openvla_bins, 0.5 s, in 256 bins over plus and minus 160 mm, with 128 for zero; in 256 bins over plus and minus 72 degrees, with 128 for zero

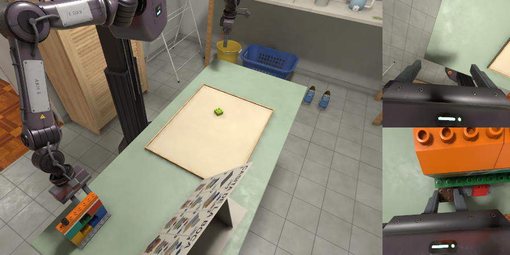R -353 252 788, 28 77 58, -52 62 -58, 31. L 195 -487 1286, -1 68 74, -22 72 -66, 110. Base. Camera 795, 1 -68 -74

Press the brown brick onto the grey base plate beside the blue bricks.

129 133 133 128 128 128 3 128 128 128 128 128 128 255 128 128 128
